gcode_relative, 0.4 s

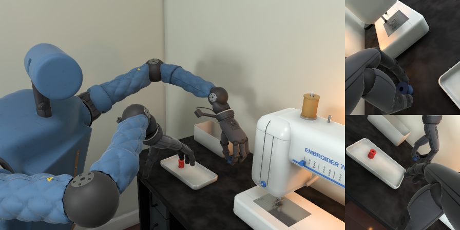R 478 85 123, 0 -1 -100, 64 77 -1, 96, tips 17 -26 116, 30 119 116, 6 120 117, -19 119 113. L 662 280 68, 0 1 -100, -71 71 0, 20, tips 17 -28 124, 25 -65 124, 6 -65 125, -14 -59 121. Camera 684 -707 628, -21 90 -38, 97 22 -1

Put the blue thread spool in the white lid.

T2 G91 G1 X-75.9 Y-29.1 Z2.1 A0.0 B0.0 C0.0 S5.2
T2 M100 (thumb) 0.0 -3.0 -0.4
T2 M100 (index) 0.0 1.2 -0.1
T2 M100 (middle) 0.0 1.3 -0.2
